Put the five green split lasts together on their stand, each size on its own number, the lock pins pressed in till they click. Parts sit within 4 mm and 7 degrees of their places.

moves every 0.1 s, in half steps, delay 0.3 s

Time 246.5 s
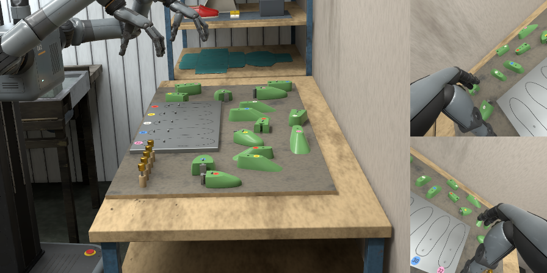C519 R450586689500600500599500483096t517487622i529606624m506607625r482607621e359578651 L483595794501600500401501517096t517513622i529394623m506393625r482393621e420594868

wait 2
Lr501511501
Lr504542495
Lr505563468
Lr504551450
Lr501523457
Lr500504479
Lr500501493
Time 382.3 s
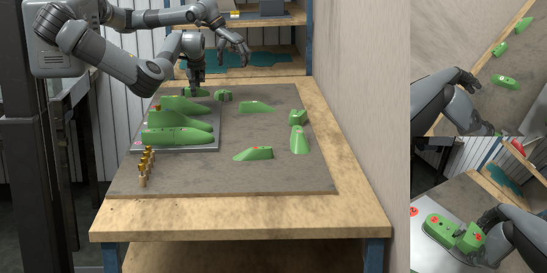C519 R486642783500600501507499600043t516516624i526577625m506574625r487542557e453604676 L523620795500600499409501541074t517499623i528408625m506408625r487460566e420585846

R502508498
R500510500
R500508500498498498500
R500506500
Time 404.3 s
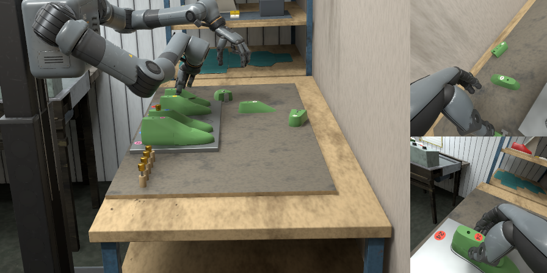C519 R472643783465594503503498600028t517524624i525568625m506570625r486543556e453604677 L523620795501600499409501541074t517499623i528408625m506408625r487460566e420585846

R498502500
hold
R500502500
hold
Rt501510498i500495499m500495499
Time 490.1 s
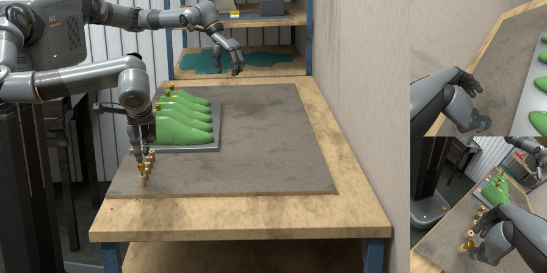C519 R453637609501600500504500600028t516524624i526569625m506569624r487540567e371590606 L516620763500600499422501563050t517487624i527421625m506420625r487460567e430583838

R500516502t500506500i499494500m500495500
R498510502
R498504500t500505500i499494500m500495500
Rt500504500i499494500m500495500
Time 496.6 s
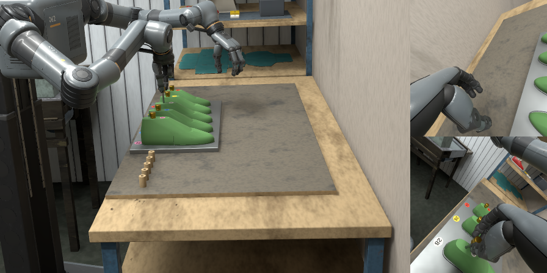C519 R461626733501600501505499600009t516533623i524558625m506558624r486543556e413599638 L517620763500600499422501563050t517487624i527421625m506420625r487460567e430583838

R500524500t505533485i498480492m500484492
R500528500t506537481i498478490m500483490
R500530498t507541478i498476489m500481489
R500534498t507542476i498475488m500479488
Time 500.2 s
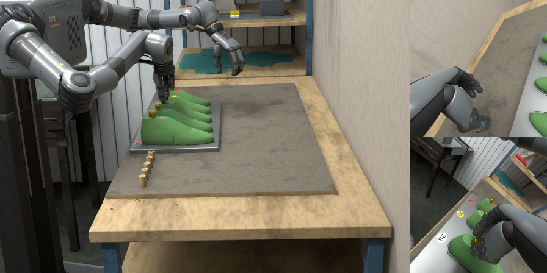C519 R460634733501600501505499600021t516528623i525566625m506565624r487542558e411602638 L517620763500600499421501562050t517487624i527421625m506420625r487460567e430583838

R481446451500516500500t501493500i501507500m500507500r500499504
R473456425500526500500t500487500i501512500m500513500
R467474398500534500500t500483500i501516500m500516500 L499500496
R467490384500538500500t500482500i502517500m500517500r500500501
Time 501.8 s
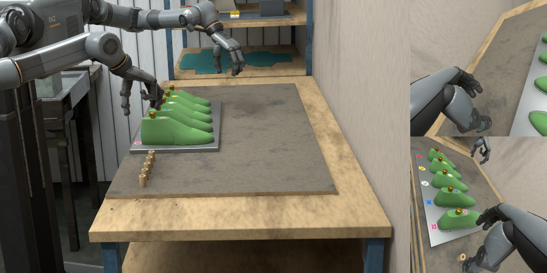C519 R451621656501600500583499556074t517501623i528592625m506592625r487540567e352584604 L516620763500600499421501562050t517487624i527421625m506420625r487460567e430583838

R542502383500542500500
R545502392500538500500
R542500413498530500500
R534500436498524500500
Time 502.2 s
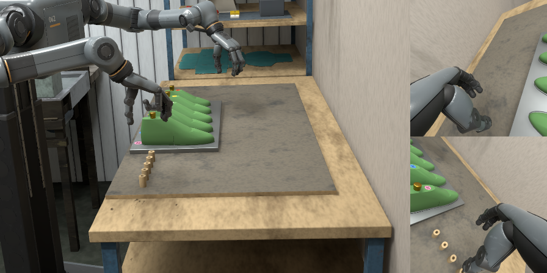C519 R459621627501600500597499523074t517501623i528592625m506592625r487540567e348581603 L516620763500600499421501562050t517487624i527421625m506420625r487460567e430584838

R520500465498514500500
R509500483498506500500
hold
hold
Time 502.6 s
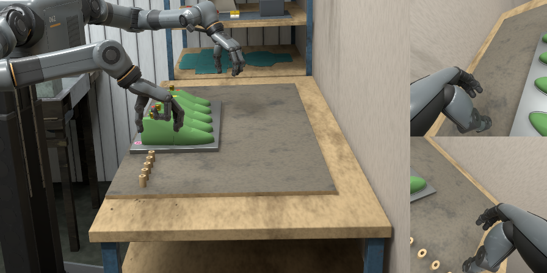C519 R466621612500600500600500505074t517501623i528592625m506592625r487540567e353583603 L517620763500600499421501562050t517487624i527421625m506420625r487460567e430584838

hold
hold
hold
R500500502
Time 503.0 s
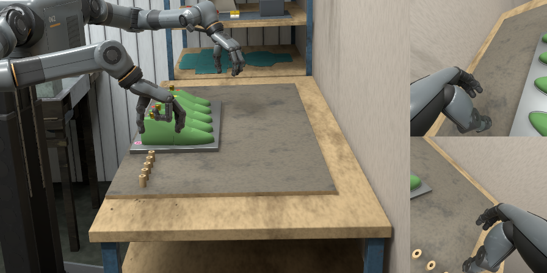C519 R467621612501600499600500505074t517501623i528592625m506592625r487540567e353583603 L517620763500600499421501562050t517487624i527421625m506420625r487460567e430584838

hold
hold
hold
hold
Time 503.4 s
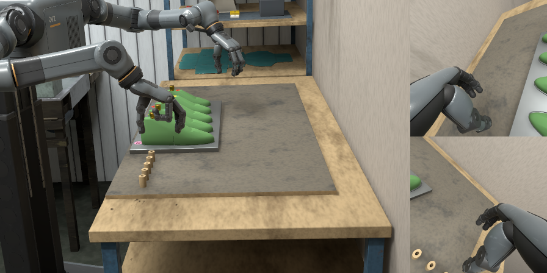C519 R467621612501600499600499505074t517501623i528592625m506592625r487540567e353583603 L517620763500600499421501562050t517487624i527421625m506420625r487460567e430584838

hold
hold
hold
hold
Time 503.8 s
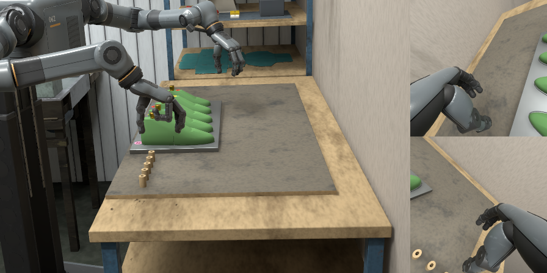C519 R467621612501600499600499505074t517501623i528592625m506592625r487540567e353583603 L517620763500600499421501562050t517487624i527421625m506420625r487460567e430584838

done
